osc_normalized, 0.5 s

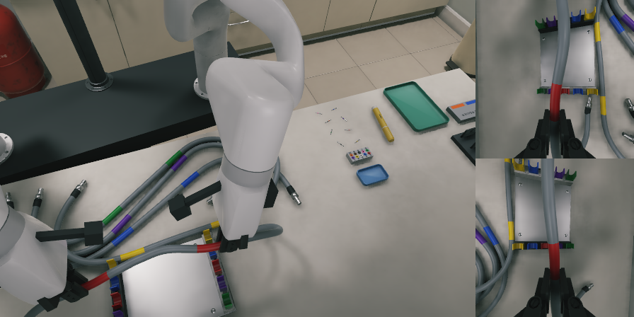R 603 -107 163, 24 21 -95, 97 -5 23, 12. L 627 155 165, 20 -29 -94, -97 10 -24, 13. Camera 848 78 727, -53 23 -82, 39 92 0

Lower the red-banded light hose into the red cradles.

[-0.005, 0.004, -0.442, 0.000, -0.004, 0.009, 1.00, -0.014, 0.022, -0.437, 0.006, -0.002, 0.002, 0.99]
